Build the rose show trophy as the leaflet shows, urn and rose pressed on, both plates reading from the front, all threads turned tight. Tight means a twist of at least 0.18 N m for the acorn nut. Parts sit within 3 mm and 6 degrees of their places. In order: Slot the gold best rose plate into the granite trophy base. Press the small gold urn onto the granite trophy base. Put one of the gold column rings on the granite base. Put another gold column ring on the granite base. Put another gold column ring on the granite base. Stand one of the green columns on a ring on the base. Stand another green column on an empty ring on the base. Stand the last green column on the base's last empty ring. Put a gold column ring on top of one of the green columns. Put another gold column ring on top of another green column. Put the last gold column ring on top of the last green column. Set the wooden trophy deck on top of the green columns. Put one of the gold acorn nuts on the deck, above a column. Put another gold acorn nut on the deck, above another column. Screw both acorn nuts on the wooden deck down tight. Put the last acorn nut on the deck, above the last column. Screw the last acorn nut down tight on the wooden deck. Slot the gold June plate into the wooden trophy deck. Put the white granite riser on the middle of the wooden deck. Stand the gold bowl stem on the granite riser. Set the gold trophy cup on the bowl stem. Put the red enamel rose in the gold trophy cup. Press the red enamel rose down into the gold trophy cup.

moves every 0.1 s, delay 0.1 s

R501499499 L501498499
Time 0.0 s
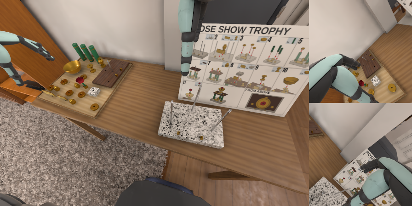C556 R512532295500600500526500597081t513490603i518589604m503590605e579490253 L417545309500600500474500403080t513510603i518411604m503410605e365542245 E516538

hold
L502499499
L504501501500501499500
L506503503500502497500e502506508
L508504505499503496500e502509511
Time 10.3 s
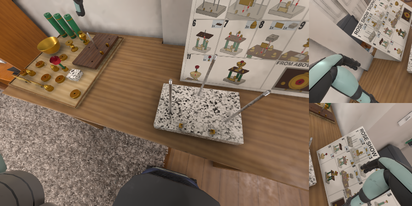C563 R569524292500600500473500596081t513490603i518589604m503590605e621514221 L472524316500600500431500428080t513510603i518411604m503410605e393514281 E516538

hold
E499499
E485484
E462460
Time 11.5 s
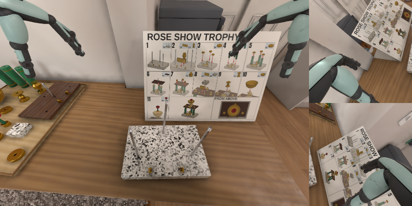C548 R551530303500600500450500587081t513490603i518589604m503590605e618519247 L451530303500600500451500413080t513510603i518411604m503410605e382520249 E500521

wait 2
B501506505
B504516513
B506527520
B508537528
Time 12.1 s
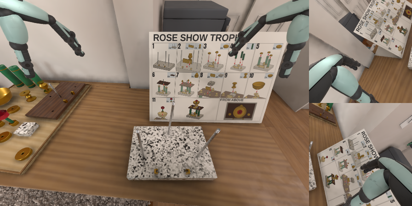C548 R550530304499600500450499587081t513490603i518589604m503590605e619520247 L450530303499600500451500413080t513510603i518411604m503410605e382520250 E500521

B510546536
B511552541
B512558545
B513562548
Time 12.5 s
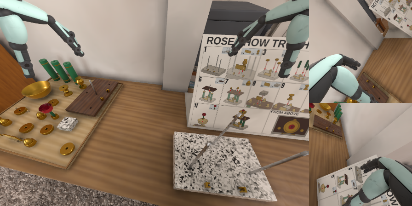C548 R550530303500600500450500587081t513490603i518589604m503590605e622519245 L451530303500600500451500413080t513510603i518411604m503410605e386520250 E500521

B513562549
B512561549
B512559546
B511554542
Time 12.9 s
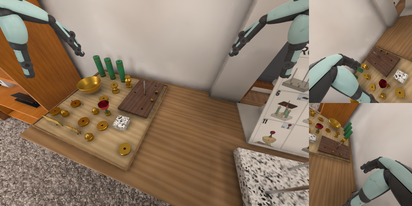C548 R551530303500600500450500587081t513490603i518589604m503590605e623519244 L451530303500600500450500413080t513510603i518411604m503410605e387519250 E500521

B510547536
B508538529
B506528522
B504516514
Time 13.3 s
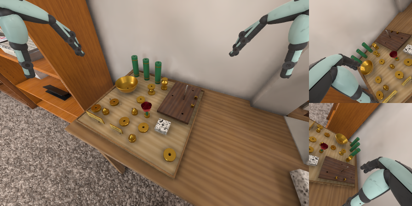C548 R551530303501600500450500587081t513490603i518589604m503590605e622519245 L451530303500600500450500413080t513510603i518411604m503410605e386519249 E500521

B502506505
hold
R502499499
hold
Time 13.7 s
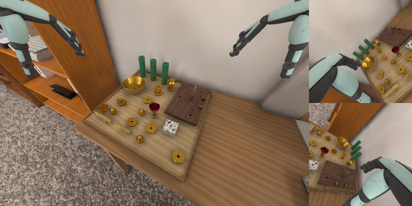C548 R551530303500600500450500587081t513490603i518589604m503590605e618519247 L451530303500600500450500413080t513510603i518411604m503410605e382519249 E500521

hold
hold
hold
Rm500499500 L501500499m500501500
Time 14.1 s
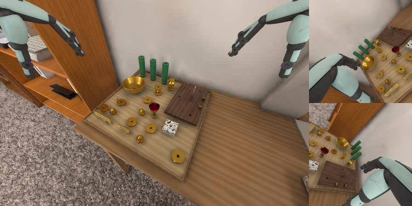C548 R551530303500600500450500587081t513490603i518589604m503590605e618519248 L451530303500600500451500413080t513510603i518411604m503410605e382520249 E500521

Rt500506501i500494501m500494500 L500512501t500494501i500506501m500506500
Rt500511501i500489501m500488500 L500525503t500489501i500511501m500512500
Rt500511501i500488501m500488500 L500538506t500488501i500512501m500512500
Rt500512500i500489500m500488500 L500547507t500488500i500511500m500512500
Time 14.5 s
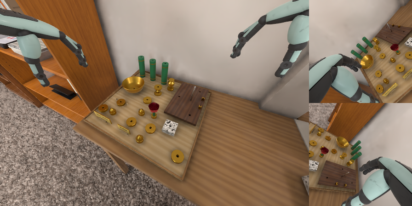C548 R551530303500600500450500587071t513497605i518580606m503581605e618519248 L451539305500600500451500413070t513503605i518420606m504419605e381522249 E500521

Rt500505500i500498500m500499500 L501550507t500489500i500511500m500512500
Rt501518500i500490500m500495500 L501551508500499500500t500488500i500511500m500512500
Rt500503500i500497500 L501551508t500488500i500511500m500512500
Rt500511499i500493499m500495499 L501549507t500489500i500512500m500512500
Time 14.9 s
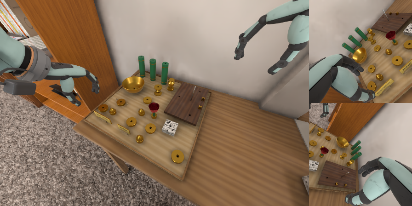C548 R551530303500600500450500587049t513511605i518571606m503574605e618519248 L451562309500600500451499413043t513489605i518433606m504433605e378530249 E500521

Rt499495500i500502500m500498500 L500541504t500491500i500506500m500505500
Ri500502500 L500530502t500497500i500505500m500504500
Rt500494500 L500515500t500497500m500502500
L500504499t500495499i500506499m500504499
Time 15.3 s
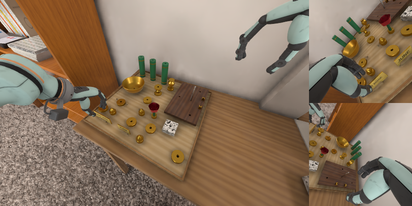C548 R551530303500600500450500587049t512509605i518571606m504571605e618519247 L451579311500600499451499413025t513480605i518442606m504442605e378537250 E500521

Lt500498500i500501500m500501500
hold
Li500498500
hold
L499498500
hold
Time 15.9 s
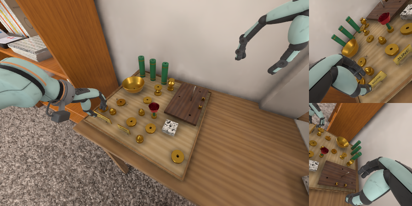C548 R551530303500600500450500587051t513507605i518571605m504571605e618519247 L451579311500600500451500413022t513478605i518444605m504443605e377538250 E500521

L499498499
hold
hold
R495505507500503500500 L500505499t500496500i500502500m500503500
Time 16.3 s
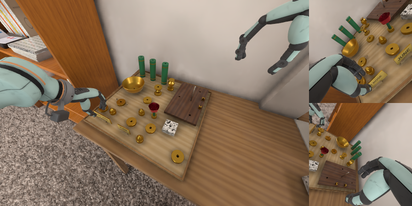C548 R551530303500600500450500587051t513507605i518571605m504571605e618519248 L451579311500600500451500413022t513478605i518443605m504443605e377538250 E500521

R489512516500506500500 L501513499t500494500i500505500m500505500
R484518525500509500500 L501516500t500494500m500505500
R481522531500512500500 L501514500t500494500i500505500m500505500
R479524532501513500500 L500507499t500495500i500505500m500505500
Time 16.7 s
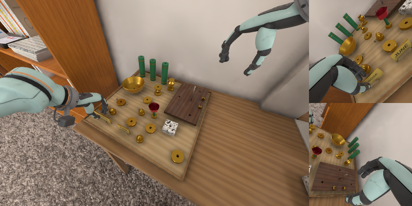C548 R545537312500600499460501591051t513507605i518571605m504571605e615520254 L451585311500600500451500413012t513473605i518448605m504448605e377540250 E500521

R479525532501513500500 Lt500495500i500505500m500505500
R479525533501513500500 Lt500495500i500505500m500506500
R479525534502514500500 L500499499t500494500i500505500m500506500
R479525533502514500500 Lt500497500i500506500m500503500
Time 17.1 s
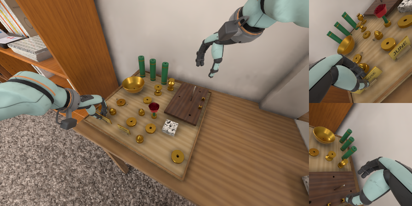C548 R536549327500600499479501598051t513507605i518571605m504571605e604523266 L451586311500600500451500413001t513467605i518453606m504454606e377541250 E500521

R479525533501513500500 Lt500495498i500502499m500501499
R479525533501513500500 Lt501489495i499505497m500503497
R479526533501513500500 L500497499t501484493i499507496m500505497
R479525533502513501500 L501488499
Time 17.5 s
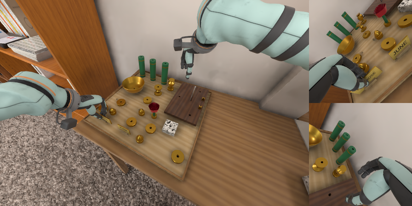C548 R527560343501600499499501600051t513507605i518571605m504571605e590527277 L451586311500600500451500413000t513466605i517455605m503454605e377541250 E500521

R481524531502512501500 L503478500t501487495i500509497
R487522522502509500500 L512470506501497500500
R493519511502505500500 L522466512500494500500i499509496
R498511504 L528465515500492500500e526489531
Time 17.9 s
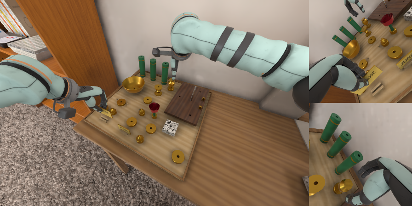C548 R519571355500600499515501599051t513507605i518571605m504571605e575533283 L455577313500600500454500411000t513465604i518455606m503454606e380538252 E500521

R501503501501501500500 L529467515501492500500
L524473512501493500500
R500498498 L517480508500495500500
L509489504
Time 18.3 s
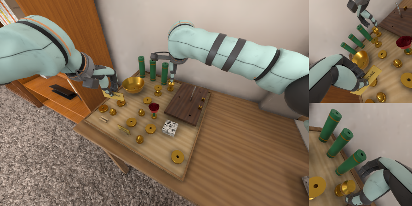C548 R519574356500600500516500599051t513507605i518571605m504571605e573535284 L466565320500600500464500407000t513465604i517454605m503455605e390533264 E500521

L503496500
hold
hold
R501507499t500505500i500495500m500495500
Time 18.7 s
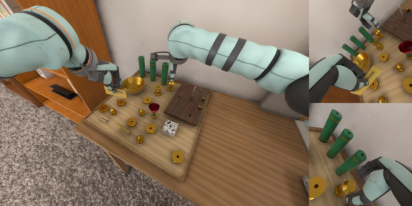C548 R519574356500600500516500599051t513507605i518571605m504571605e573535284 L467563320500600500465500406000t513465604i517454605m503455605e393532266 E500521

R501517499
R500520499t500505500i500495500m500495500
R500518499t500505500i500495500m500495500
R500510499i500495500m500495500
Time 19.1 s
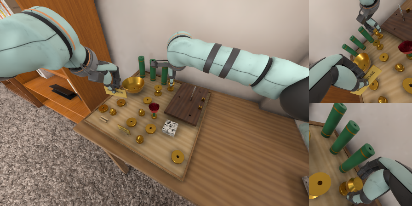C548 R519581356500600500516500599041t513512605i518566605m504566605e574538284 L467563320500600500465500406000t513465604i517454605m503455605e393532266 E500521

Rt500504500i500495500m500495500
Rt500504500i500494500m500495500
Rt500504500i500494500m500495500
Rt500504500i500494500m500495500
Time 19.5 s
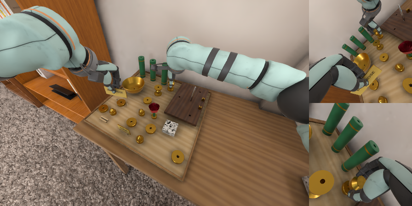C548 R519583356500600500516500599030t513517605i518559606m504560605e574540285 L467563320500600500465500406000t513465604i517454605m503455605e393532266 E500521

Rt500502500i500499500m500495500
Rt500499500m500497500
Rt500508498i500494498m500498499
Rt501515496i500489497m500497498
R501497498t501516496
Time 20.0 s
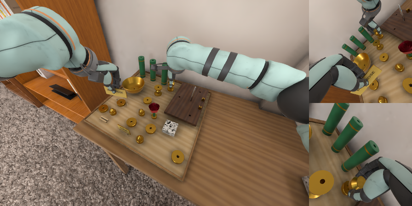C548 R519583356500600500516500599026t513518604i518556605m504556605e574540285 L467563320500600500465500406000t513465604i517454605m503455605e393532266 E500521

R501487497t501514497m500496499
R502477494500499500500m500495498
R506471483500497500500
R511468472500496500500
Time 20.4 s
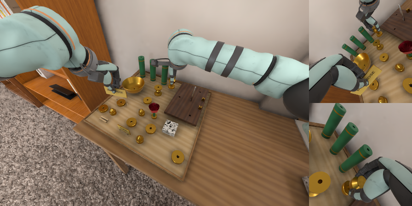C548 R519577354500600500515500599025t513519604i518556605m503556605e575537284 L467563320500600500465500406000t513465604i517454605m503455605e393532266 E500521

R513468466499495500500t501516496i499489497e527481488
R514469464499494500500t501518496i499488497m500495499e527481486
R514470464499494500500t502519495i499487496m501494498
R514469463499494500500
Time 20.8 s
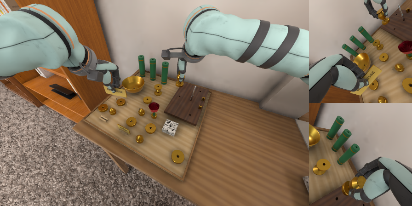C548 R525563339500600501507499600024t513519604i518556605m503556605e587528278 L467563320500600500465500406000t513465604i517454605m503455605e392532266 E500521

R514469463499494500500
R513471465499495500500 L500498499
R510476471498496500500
R508481479499497500500
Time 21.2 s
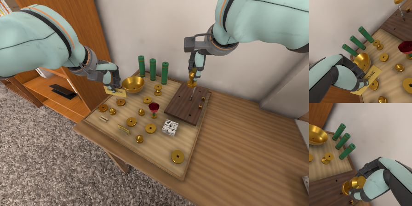C548 R531551324500600501498499600024t513519604i519556605m504556605e598521270 L467563320500600500465500406000t513465604i517454605m503455605e392532266 E500521

R505489488499498500500
hold
hold
hold
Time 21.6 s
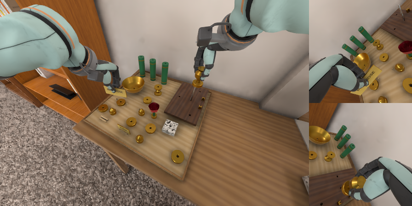C548 R532548320500600500496500600024t513519604i519556605m504556605e601519267 L467563320500600500465500406000t513465604i517454605m503455605e392532266 E500521

hold
Lt500488496m501506497
B497495494
B492485484
B487475473
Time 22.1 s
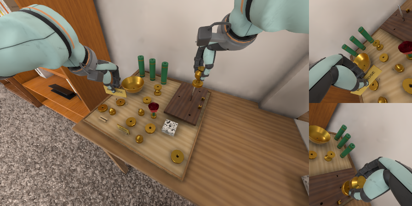C548 R532548320500600500496500600024t513519604i519556605m504556605e602519266 L467563320500600500465500406000t512466605i517455605m504455605e394532266 E500521

B482466462
B477459453
B473453446
B470448440
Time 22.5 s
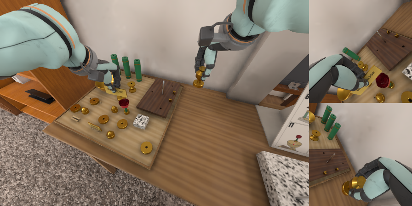C548 R533548320500600500496500600024t513519604i519556605m504556605e602519266 L467563320500600500465500406000t512466605i517455605m504455605e393531266 E500521

B468445437
B468445437
B469446438
Rt503519495 B471449442
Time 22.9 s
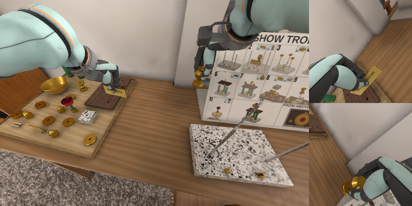C548 R532548320499600500496500600024t513519604i519556605m504556605e601519266 L467563320500600500465500406000t512466605i517455605m504455605e392532266 E500521

B474454448
B478461455
R496498499500500499500 B483469464
B488478475
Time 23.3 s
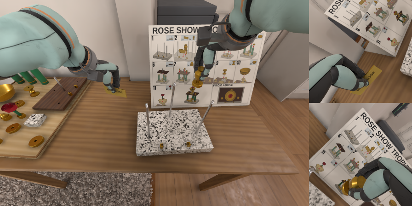C548 R532548320499600500496500600024t514519604i519556605m504556605e600519267 L467563320499600500465500406000t512466605i517455605m504455605e391532266 E500521

B494488487
hold
hold
hold
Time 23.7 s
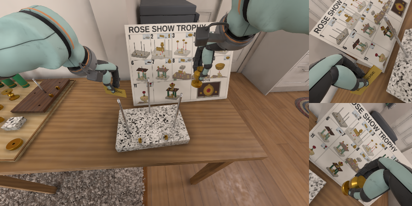C548 R532548320500600500496500600024t514519604i519556605m504556605e599519268 L466563321500600500465500406000t512466605i517455605m504455605e391532266 E500521

hold
hold
hold
hold
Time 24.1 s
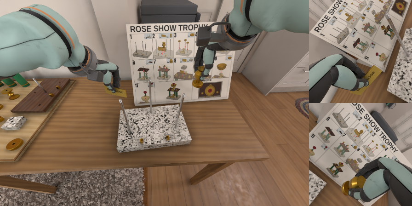C548 R532548320500600500496500600024t514519604i519556605m504556605e601519267 L467563320500600500465500406000t512466605i517455605m504455605e392532266 E500521

L500487499t501487495i500508497
L500473498
L503462496500499500500
L507456493500498500500
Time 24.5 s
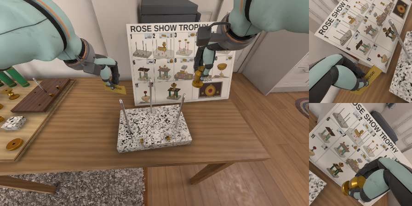C548 R532548320500600500496500600024t514519604i519556605m504556605e601519267 L467557320500600500465500406000t513465605i517454605m504455605e393529266 E500521

L516461483501494500500
L525471473501490501500
L531483468501488501500
L534492465502487501500
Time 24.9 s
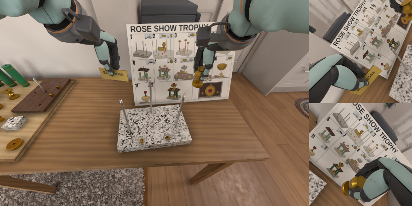C548 R532548320500600500496500600024t514519604i519556605m504556605e601519267 L474542313499600501474500404000t513465605i518454605m504455605e400518267 E500521

L535495464502487501500
L535496464501487500500
L533501465501488500500
L529506470501489500500
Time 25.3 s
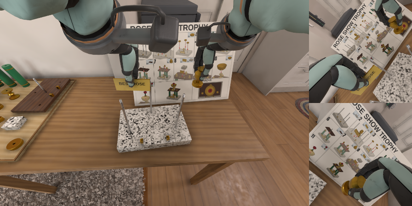C548 R532548320500600500496500600024t514519604i519556605m504556605e601519267 L489540298498600503494503400000t513465605i518454605m504455605e414504267 E500521

L517506482500493500500
L505503493
hold
hold
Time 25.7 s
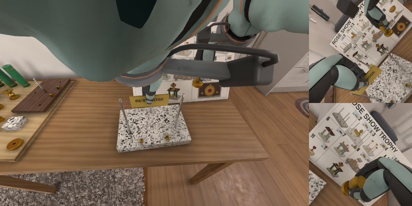C548 R532548320500600500496500600024t514519604i519556605m504556605e600519267 L497543290497600504504504400000t513465605i518454605m504455605e424496266 E500521

hold
hold
hold
L500509498
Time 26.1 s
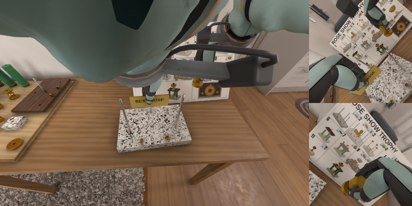C548 R532548320500600500496500600024t514519604i519556605m504556605e601519267 L497543290497600503504503400000t513465605i518454605m504455605e424496266 E500521

L501521497
L503532496501499499500
L504540495
L504543494e511523518
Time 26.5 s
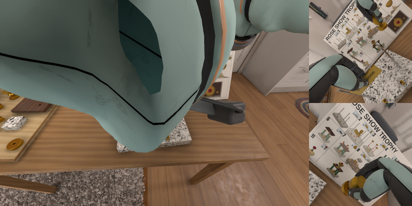C548 R532548320500600500496500600024t514519604i519556605m504556605e601519267 L498555289498600504505504400000t513465605i518454605m504455605e426499269 E500521

L504542494500499499500e511524518
L503535496e510520514
L501525497e507516510
L500512497e503513507
